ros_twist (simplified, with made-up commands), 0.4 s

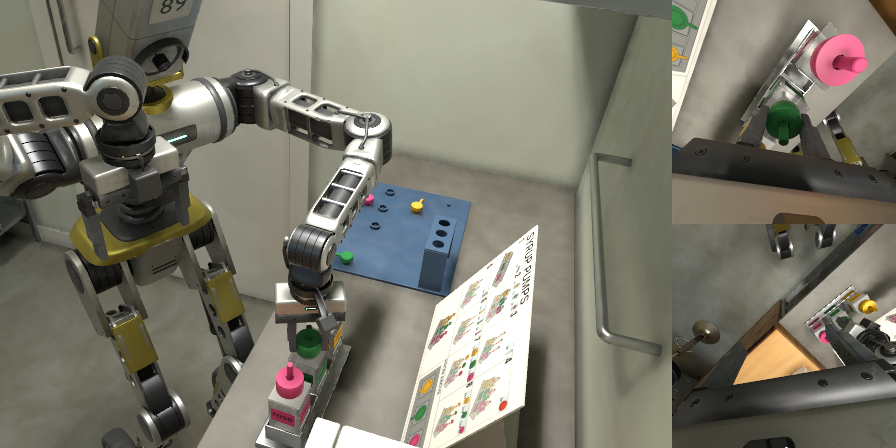R 364 -175 404, 0 0 -100, 0 100 0, 110. L 482 26 142, 0 0 -100, -59 -81 0, 42. Base. Camera 1006 -431 920, -58 55 -60, 67 74 5

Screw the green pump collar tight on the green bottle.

right_twist: {linear: {x: 0.000, y: 0.000, z: 0.000}, angular: {x: 0.00, y: 0.00, z: 0.00}}
right_gripper: {position: 0.110}
left_twist: {linear: {x: 0.000, y: 0.000, z: -0.001}, angular: {x: -0.02, y: 0.00, z: -1.97}}
left_gripper: {position: 0.036}
cmd_vel: {linear: {x: 0.000, y: 0.000}, angular: {z: 0.000}}
